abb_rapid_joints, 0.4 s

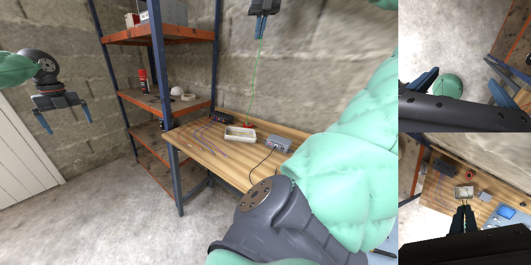R joints 30 133 -16 86 127 -110 42, 366 -793 469, 0 0 -100, -83 -55 0, 6. L joints 106 14 -89 83 105 -97 70, 793 -119 159, 0 0 -100, 0 -100 0, 110. Torso joints 457. Camera 116 -76 391, 55 -67 -50, -77 -63 0
T_ROB_R: MoveAbsJ [30.2,133.0,-15.7,86.2,127.3,-110.4,42.0], vmax, fine, tool0;
T_ROB_R: g_MoveTo 5.6;
T_ROB_L: MoveAbsJ [106.0,14.1,-88.8,83.1,104.6,-96.6,70.1], vmax, fine, tool0;
T_ROB_L: g_MoveTo 110.0;
Set_torso [456.6];

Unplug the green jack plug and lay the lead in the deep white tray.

T_ROB_R: MoveAbsJ [29.2,133.2,-16.1,86.3,123.6,-109.6,30.2], vmax, fine, tool0;
T_ROB_R: g_MoveTo 0.0;
